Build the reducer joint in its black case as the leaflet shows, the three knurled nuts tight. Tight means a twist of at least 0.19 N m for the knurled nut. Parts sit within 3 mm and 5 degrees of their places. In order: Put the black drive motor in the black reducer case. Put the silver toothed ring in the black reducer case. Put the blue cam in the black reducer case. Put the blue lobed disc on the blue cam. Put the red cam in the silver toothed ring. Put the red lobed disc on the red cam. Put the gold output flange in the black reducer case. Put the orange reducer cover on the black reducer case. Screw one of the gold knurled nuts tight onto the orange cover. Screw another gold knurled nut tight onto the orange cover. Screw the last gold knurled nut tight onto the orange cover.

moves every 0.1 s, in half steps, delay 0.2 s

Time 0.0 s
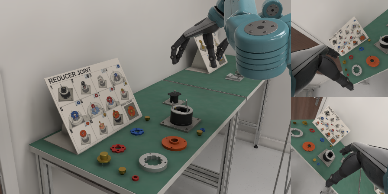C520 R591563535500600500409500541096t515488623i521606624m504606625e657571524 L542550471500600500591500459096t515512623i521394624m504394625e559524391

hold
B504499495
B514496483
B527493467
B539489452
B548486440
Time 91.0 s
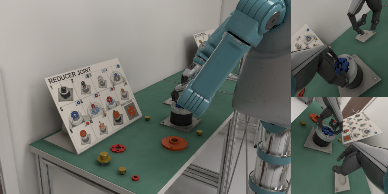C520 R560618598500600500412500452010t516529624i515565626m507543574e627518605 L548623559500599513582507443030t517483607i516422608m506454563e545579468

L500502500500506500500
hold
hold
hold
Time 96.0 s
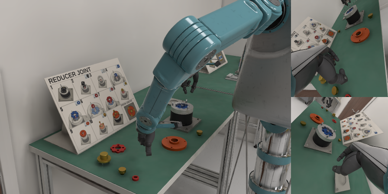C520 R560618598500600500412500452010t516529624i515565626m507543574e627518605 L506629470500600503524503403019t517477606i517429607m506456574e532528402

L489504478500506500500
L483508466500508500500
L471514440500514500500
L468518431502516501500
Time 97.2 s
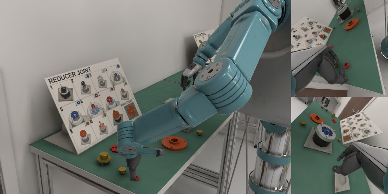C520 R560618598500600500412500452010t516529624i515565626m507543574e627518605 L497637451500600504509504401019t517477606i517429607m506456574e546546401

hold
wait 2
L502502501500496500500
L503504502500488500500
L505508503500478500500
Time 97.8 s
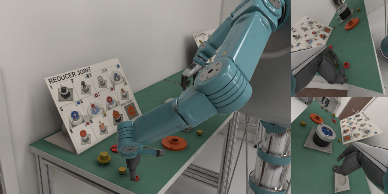C520 R560618598500600500412500452010t516529624i515565626m507543574e627518605 L497637451499600504510504401019t517477606i517429607m506456574e546546400

L505512506500472500500
L507514507500472500500
L507516505500476500500
L503520502500486500500
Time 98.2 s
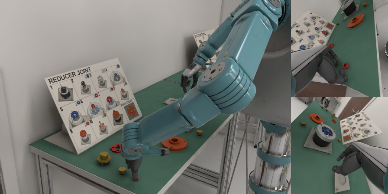C520 R560618598500600500412500452010t516529624i515565626m507543574e627518605 L498639452499600503526503403019t517477606i517429607m506456574e548545399

L502524501500494500500
L499522502
L500516500
L502508501
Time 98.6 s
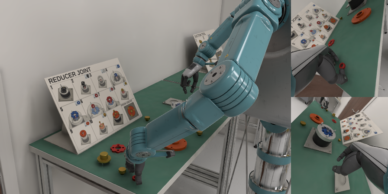C520 R560618598500600500412500452010t516529624i515565626m507543574e627518605 L498644452499600503535503406019t517477606i517429607m506456574e549549400

L500504500
hold
hold
Lt500498500i500502500
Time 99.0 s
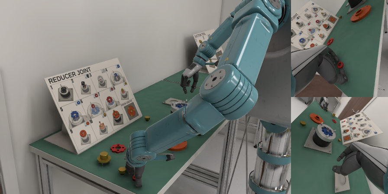C520 R560618598500600500412500452010t516529624i515565626m507543574e627518605 L498645452499600503535503406019t517477606i517429607m506456574e549550401

Lt501496500i501504500
Lt501496500i501504500
Li500504500
Lt500498501i500504501
Lt500498501i500504501
Lt500497500i500505500
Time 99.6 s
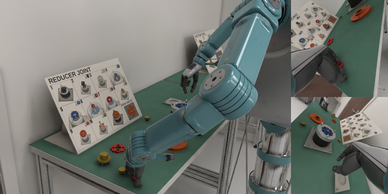C520 R560618598500600500412500452010t516529624i515565626m507543574e627518605 L498645452499600503535503406012t517473606i518435608m506456574e549549401

Lt501497500i501505500
Lt500500499i500501499
Lt500498499i500503498m500500498
Lt500496498i501505497m500500497
Lm500500497
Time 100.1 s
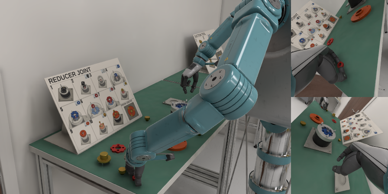C520 R560618598500600500412500452010t516529624i515565626m507543574e627518605 L498645452499600503535503406009t517471606i518438608m506456573e549550401

Lt500495499i501506498m500500497
Lt500497499i500505498m500500497
L500500500t500498499i500504499m500500497
L500494500i501505499m500500497
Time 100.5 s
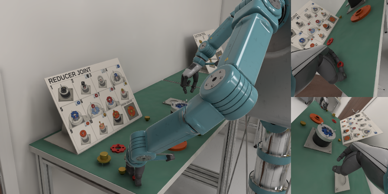C520 R560618598500600500412500452010t516529624i515565626m507543574e627518605 L498645452499600503535503406008t517470606i518438608m506456570e549550401

L500488500m500500497
L500482500t500499499i501504498m500500497
L500478500m500500499
L500470500
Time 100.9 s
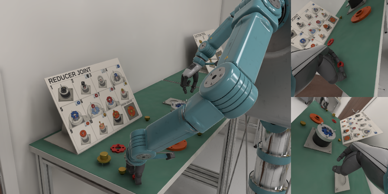C520 R560618598500600500412500452010t516529624i515565626m507543574e627518605 L499643452499600503535503406008t517470606i518438609m506456566e549547400

L500466500m500500501
L500476500
hold
hold
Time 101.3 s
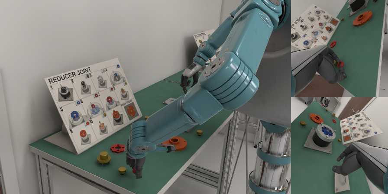C520 R560618598500600500412500452010t516529624i515565626m507543574e627518605 L499637452499600503534503406008t518470606i518438608m506456566e547541397

hold
L500500500
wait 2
L506496516500502500500
L515492535500504500500
L526488557500506500500
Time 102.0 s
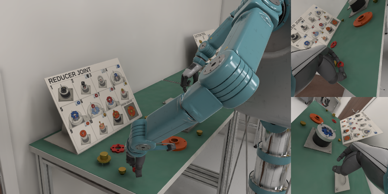C520 R560618598500600500412500452010t516529624i515565626m507543574e627518605 L499637452499600503535503406008t518470606i518438608m506456566e547541397

L532484569500508500500
L526486560500508500500
L517490542t500498499i500505498
L515494530501504498500m500499499
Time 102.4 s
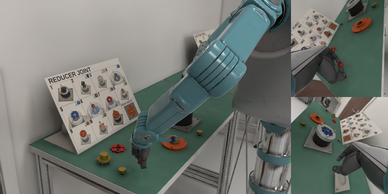C520 R560618598500600500412500452010t516529624i515565626m507543574e627518605 L504634466499600503529503404008t518470606i518438608m506456566e535533401

L514494529501504498500t500499499i501504498
L514494532503504500500
L512494531502504501500m500501501
L513494526500504500500
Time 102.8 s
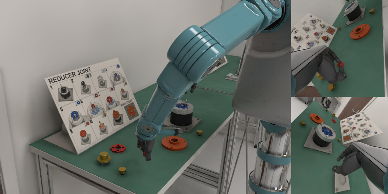C520 R560618598500600500412500452010t516529624i515565626m507543574e627518605 L507633471499600503527503404009t518470607i518438608m506455565e528529406

L510492527
L515494528498504499500i500503499
L512494528
L514494529498504499500
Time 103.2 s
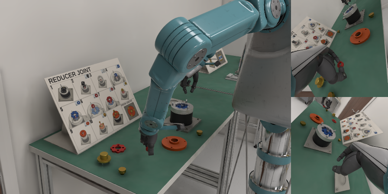C520 R560618598500600500412500452010t516529624i515565626m507543574e627518605 L510631477499600504525504403008t518470606i518438608m506456566e523526411

L517492539500504500500
L526488557500508500500
L534484573500510500500
L536482581500510500500e485526531
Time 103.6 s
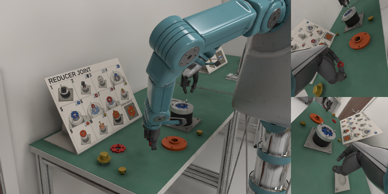C520 R560618598500600500412500452010t516529624i515565626m507543574e627518605 L514630486499600503521503402008t518470606i518438608m506456566e520527415

L537482583500510500500e485528536
L538482581500510497500
L536480584500510500500
L537482583500510500500
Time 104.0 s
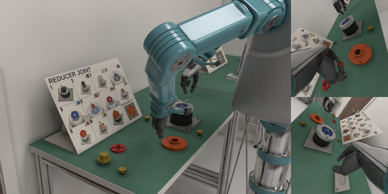C520 R560618598500600500412500452010t516529624i515565626m507543574e627518605 L521626502500600503515503401008t518470606i518438608m506456566e516533423

L537482583500510500500
L537482583500510500500
L537480583500510500500
L536480581500510500500
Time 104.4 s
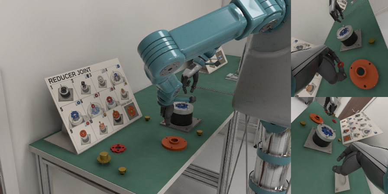C520 R560618598500600500412500452010t516529624i515565626m507543574e627518605 L529622519500600503508503400008t518470606i518438608m506456566e513539435

L536482581501510498500
L536482584501510498500
L536482584502508501500e496512583
L536482581502508501500e499508585
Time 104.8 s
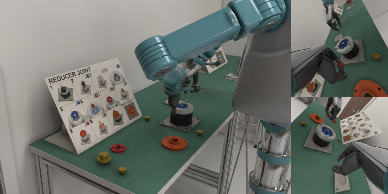C520 R560618598500600500412500452010t516529624i515565626m507543574e627518605 L538618539501600503499503400008t518470606i518438608m506456566e511544450

L533486575500508500500e503508576
L527496558500508500500
L519504543500506500500
L513514526
